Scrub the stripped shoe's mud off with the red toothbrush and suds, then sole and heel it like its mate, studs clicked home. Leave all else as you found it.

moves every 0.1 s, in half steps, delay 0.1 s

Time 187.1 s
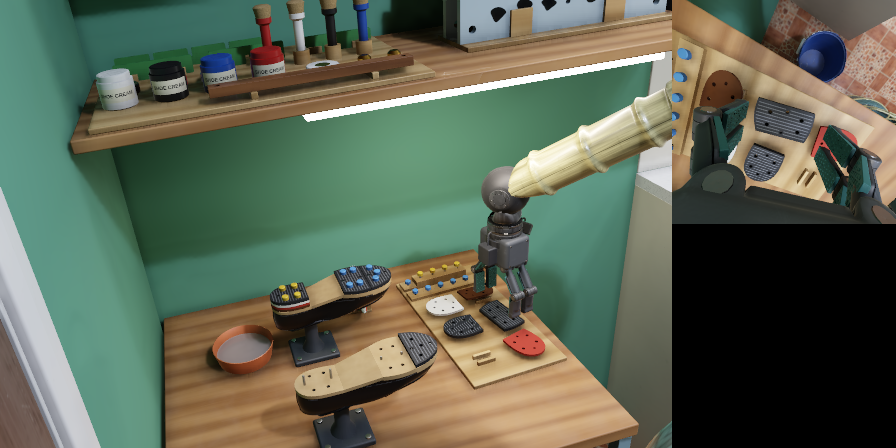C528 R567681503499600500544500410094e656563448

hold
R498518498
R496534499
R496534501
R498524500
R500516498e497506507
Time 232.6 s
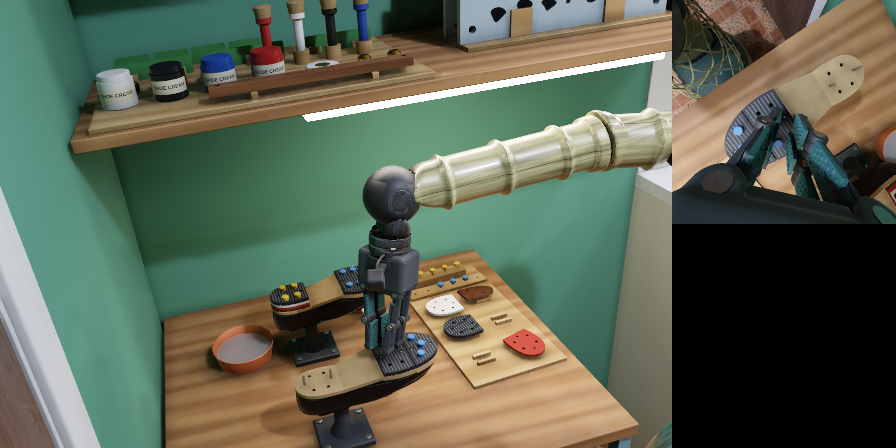C528 R507655445488598483419500558018e634594473

R501488504
R504476512
R513476532e517502503
R523486555e526512510
R531498582e535520515
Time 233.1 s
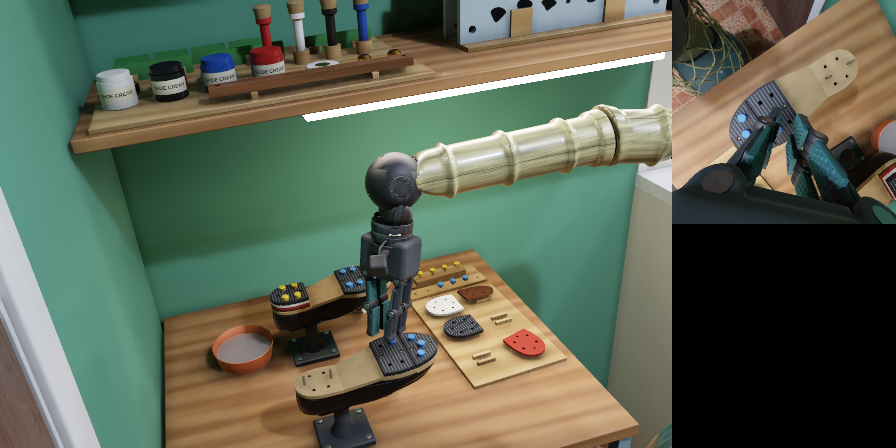C528 R510650452488598483419500558018e638595474

R535508594e539526518
R538518597e538532520
R538528597e533532519
R538532597e531534519
R537538593e529534518
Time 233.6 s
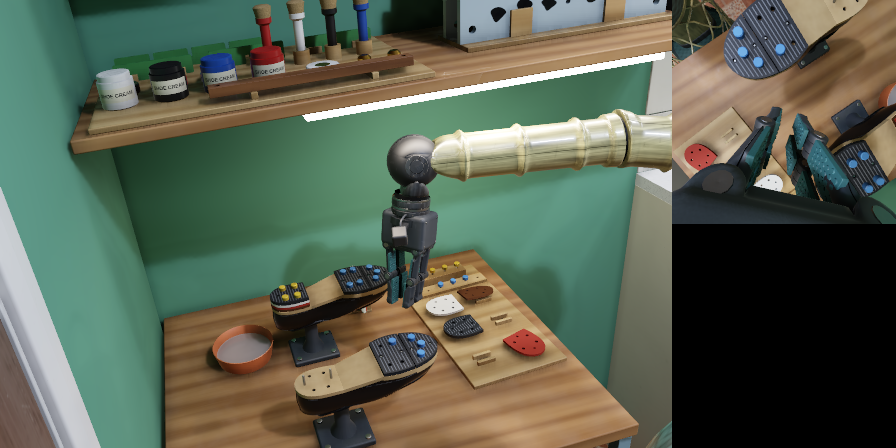C528 R520656478488598483419500558018e648603479

R535542594502500500500e525536516
R535544592e521538517
R534546590e519536515
R534550588e515538516
R532550590e512536514
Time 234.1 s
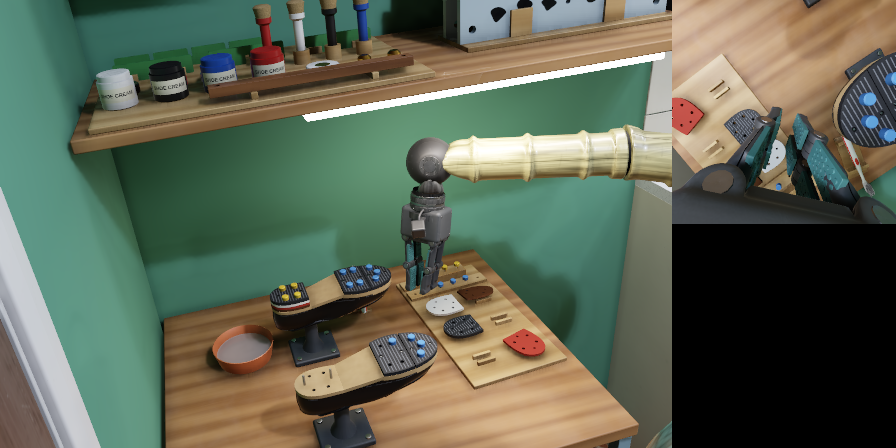C528 R530668504488598483418500558018e654614484

R532550590e508534513
R530546586e504534512
R527542583e500536512
R521528568
R514516548
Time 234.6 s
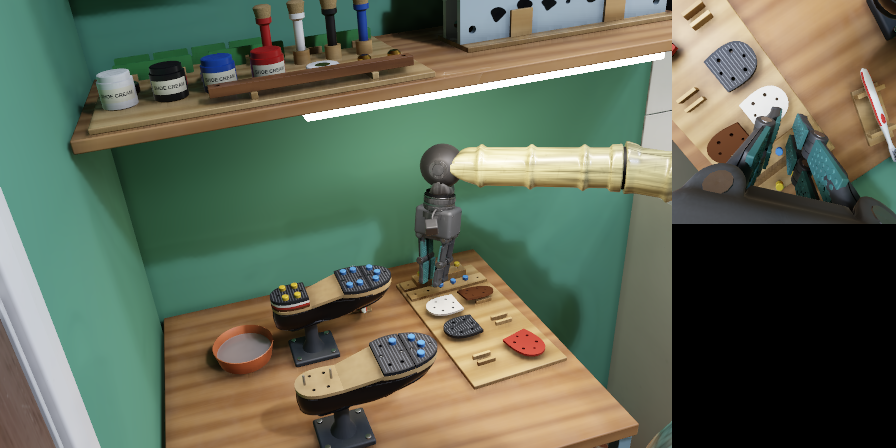C528 R538680527488598483419500558018e655623487

R506504523
hold
R500500498
hold
R500500500
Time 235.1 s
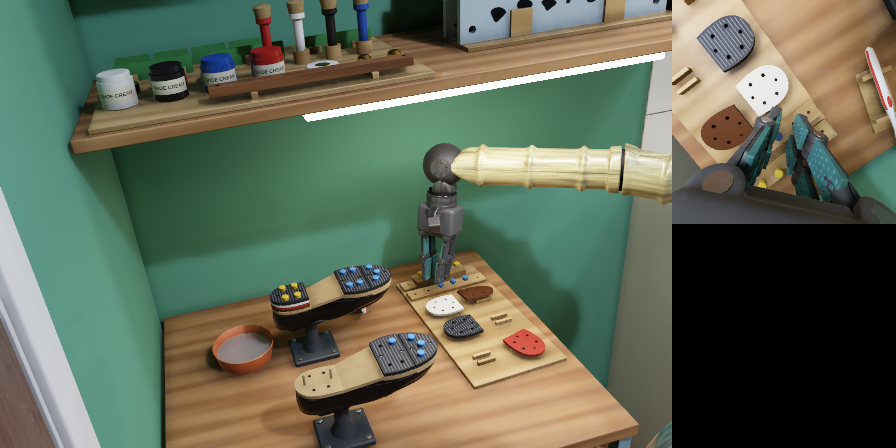C528 R539680530488598483419500558018e654624487

R500510500
R500520498
R500522498
R500520500
R500514500
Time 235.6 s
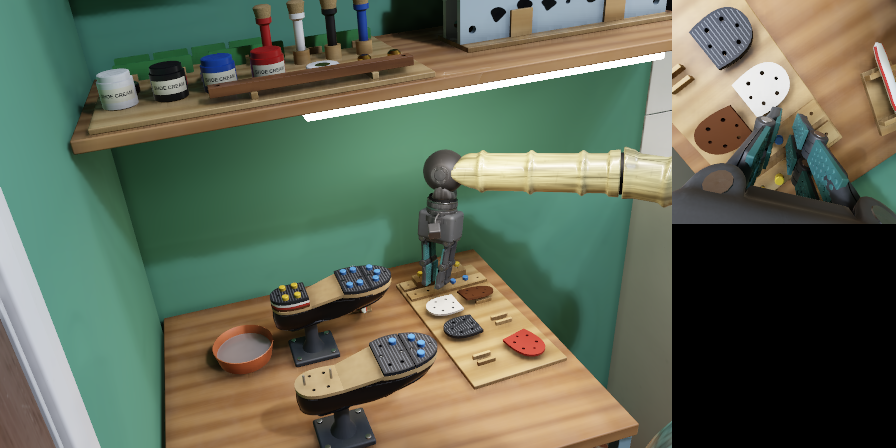C528 R539685530488598483419500558018e655625488

R500508500
hold
R500500498500500500482
hold
hold
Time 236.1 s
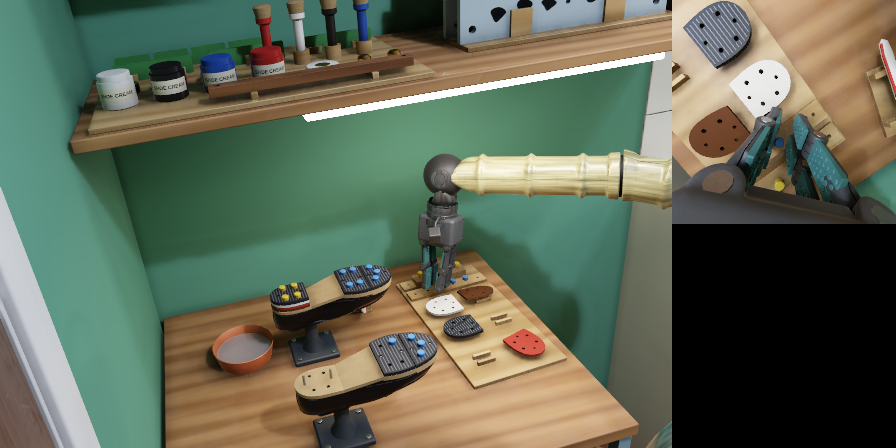C528 R539686530488598483419500558012e655626488

hold
hold
hold
R498486498
R497472492e498492498
R493468471e503484495
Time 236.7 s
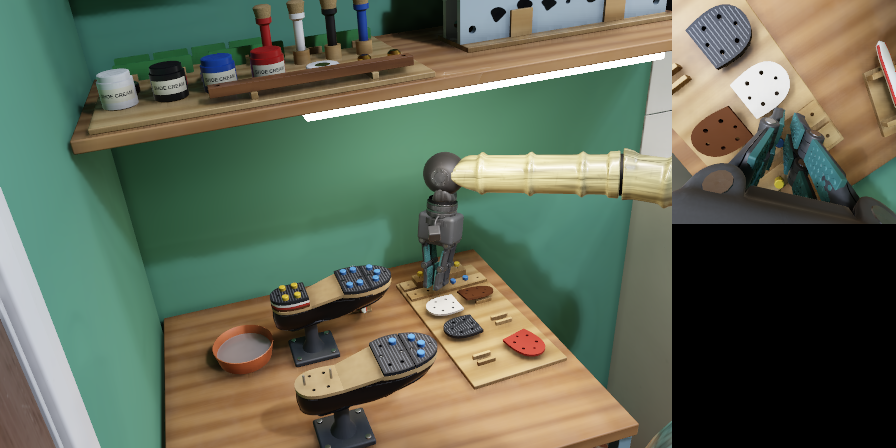C528 R538683529488598483419500558011e655625488

R488472447e507482495
R480468424e509472491
R477462408e504468489
R476460401e502464488
R476458401e498466488
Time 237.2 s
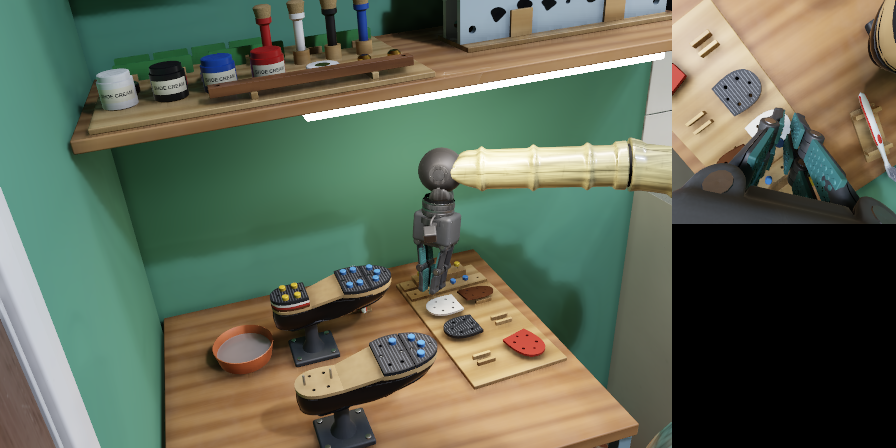C528 R533674508488598484419499558011e657617485

R476456401e496468488
R474452403e492464485
R474450403e487460484
R474450403e483462484
R475450405e481460483
